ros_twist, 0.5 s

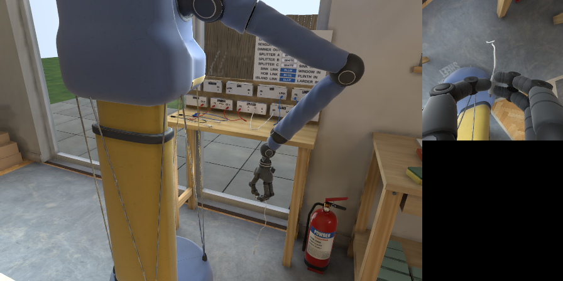R 281 -437 569, -9 7 -99, -54 -84 -1, 2, tips 0 -14 158, 15 10 160, -15 12 160. Camera -963 -661 1377, 86 34 -37, 38 -93 1

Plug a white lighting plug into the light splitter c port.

twist: {linear: {x: 0.000, y: 0.000, z: 0.000}, angular: {x: 0.00, y: 0.00, z: 0.00}}
gripper: {position: 0.000}
thumb: {thumb_x: 0.000, thumb_y: 0.000, thumb_z: 0.000}
index: {index_x: 0.000, index_y: 0.000, index_z: 0.000}
middle: {middle_x: 0.000, middle_y: 0.000, middle_z: 0.000}
